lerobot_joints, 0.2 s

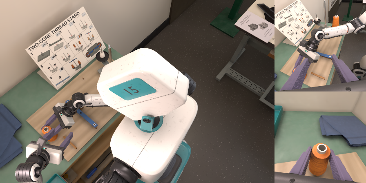R joints 34 -6 -41 77 -141 55 -25, 542 191 85, 35 74 -58, 90 -43 0, 50. L joints 24 50 9 131 -80 94 -17, 376 183 305, 28 -70 -66, -93 -36 -1, 70. Torso joints 394. Base. Camera -78 318 1334, 25 -41 -88, -84 -54 1
{"right_j1.pos": 33.7, "right_j2.pos": -5.9, "right_j3.pos": -41.1, "right_j4.pos": 76.7, "right_j5.pos": -140.6, "right_j6.pos": 55.0, "right_j7.pos": -25.4, "right_grip.pos": 39, "left_j1.pos": 23.8, "left_j2.pos": 50.4, "left_j3.pos": 8.7, "left_j4.pos": 131.2, "left_j5.pos": -80.0, "left_j6.pos": 93.7, "left_j7.pos": -16.9, "left_grip.pos": 54, "t1.pos": 394.0, "forward.pos": 0.0, "left.pos": 0.0, "turn_left.pos": 0.0}

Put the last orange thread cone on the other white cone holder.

{"right_j1.pos": 34.2, "right_j2.pos": -6.3, "right_j3.pos": -39.8, "right_j4.pos": 79.2, "right_j5.pos": -141.6, "right_j6.pos": 58.2, "right_j7.pos": -24.2, "right_grip.pos": 29, "left_j1.pos": 23.6, "left_j2.pos": 50.3, "left_j3.pos": 8.8, "left_j4.pos": 131.2, "left_j5.pos": -80.1, "left_j6.pos": 93.7, "left_j7.pos": -16.9, "left_grip.pos": 54, "t1.pos": 394.7, "forward.pos": 0.2, "left.pos": 0.1, "turn_left.pos": 0.0}
